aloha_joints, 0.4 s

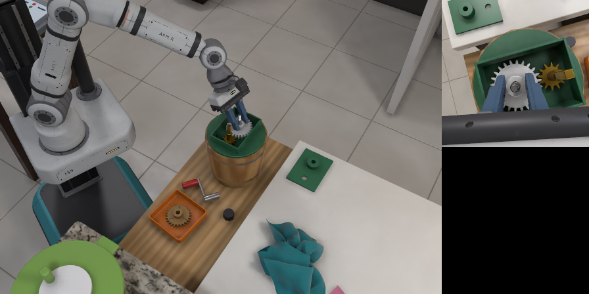R joints -54 19 101 -28 42 -121, 461 428 208, 46 10 -88, 22 -97 0, 27. Torso joints 380. Camera 1208 -97 1306, -51 31 -80, 55 84 -2
[-0.937, 0.326, 1.769, -0.489, 0.725, -2.114, 0.24, 0.380]

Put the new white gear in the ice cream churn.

[-0.938, 0.325, 1.772, -0.494, 0.722, -2.109, 0.40, 0.380]
